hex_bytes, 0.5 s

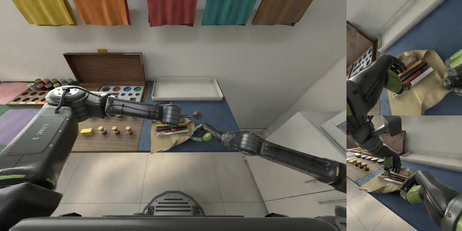R 99 487 286, -68 73 -1, -24 -21 95, 0, tips 16 46 121, 21 58 125, 4 54 124, -12 52 121, -28 55 109. L -1 491 356, -1 100 -3, 6 -3 -100, 39, tips 15 -20 125, 21 -74 125, 4 -74 125, -13 -74 121, -27 -76 110. Base. Head 0 49. Camera 1330, 0 75 66, 100 0 0

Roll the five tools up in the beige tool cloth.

800800800800800800FFF8008008008008008008008008008008008008008008007FC81183C7FE7FE80D97A800800800800800800800800800800800800800800800800800800800800
